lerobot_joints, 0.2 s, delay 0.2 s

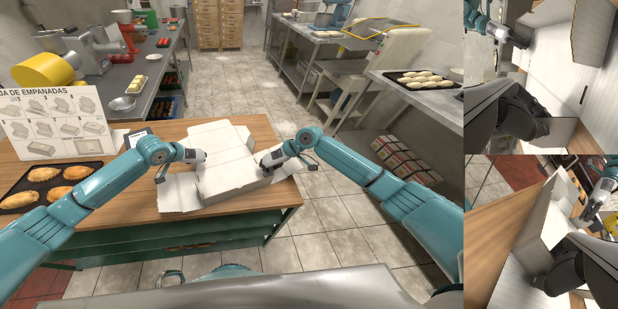R joints 43 41 -47 90 76 -67 -63, 476 -195 22, 18 -8 -98, 1 100 -8, 0, tips 14 39 124, 17 51 124, 2 50 125. L joints 45 33 -54 100 47 -55 -45, 526 103 62, 53 12 -84, -10 99 8, 0, tips 8 -38 124, 22 -51 126, 4 -53 125. Torso joints 386. Base. Camera 120 -7 559, 65 -6 -76, -9 -100 0
{"right_j1.pos": 42.6, "right_j2.pos": 40.7, "right_j3.pos": -47.5, "right_j4.pos": 90.4, "right_j5.pos": 76.2, "right_j6.pos": -67.5, "right_j7.pos": -62.7, "right_grip.pos": 0, "right_thumb_x.pos": 13.5, "right_thumb_y.pos": 39.1, "right_thumb_z.pos": 123.6, "right_index_x.pos": 16.9, "right_index_y.pos": 51.3, "right_index_z.pos": 123.9, "right_middle_x.pos": 1.6, "right_middle_y.pos": 49.9, "right_middle_z.pos": 125.0, "left_j1.pos": 44.6, "left_j2.pos": 32.6, "left_j3.pos": -53.7, "left_j4.pos": 99.9, "left_j5.pos": 46.9, "left_j6.pos": -55.5, "left_j7.pos": -45.4, "left_grip.pos": 0, "left_thumb_x.pos": 8.2, "left_thumb_y.pos": -37.7, "left_thumb_z.pos": 124.4, "left_index_x.pos": 22.0, "left_index_y.pos": -51.1, "left_index_z.pos": 125.9, "left_middle_x.pos": 3.8, "left_middle_y.pos": -52.9, "left_middle_z.pos": 124.9, "t1.pos": 386.2, "forward.pos": 0.0, "left.pos": 0.0, "turn_left.pos": 0.0}

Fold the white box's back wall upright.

{"right_j1.pos": 42.3, "right_j2.pos": 40.6, "right_j3.pos": -47.6, "right_j4.pos": 90.1, "right_j5.pos": 76.1, "right_j6.pos": -67.3, "right_j7.pos": -63.0, "right_grip.pos": 0, "right_thumb_x.pos": 14.8, "right_thumb_y.pos": 68.9, "right_thumb_z.pos": 108.7, "right_index_x.pos": 19.5, "right_index_y.pos": 36.8, "right_index_z.pos": 117.4, "right_middle_x.pos": 4.9, "right_middle_y.pos": 39.1, "right_middle_z.pos": 118.8, "left_j1.pos": 53.8, "left_j2.pos": 25.5, "left_j3.pos": -53.9, "left_j4.pos": 81.6, "left_j5.pos": 61.8, "left_j6.pos": -59.7, "left_j7.pos": -56.5, "left_grip.pos": 0, "left_thumb_x.pos": 11.8, "left_thumb_y.pos": -48.1, "left_thumb_z.pos": 121.0, "left_index_x.pos": 20.2, "left_index_y.pos": -42.0, "left_index_z.pos": 122.8, "left_middle_x.pos": 3.8, "left_middle_y.pos": -50.9, "left_middle_z.pos": 124.1, "t1.pos": 386.0, "forward.pos": 0.0, "left.pos": -0.1, "turn_left.pos": 0.0}
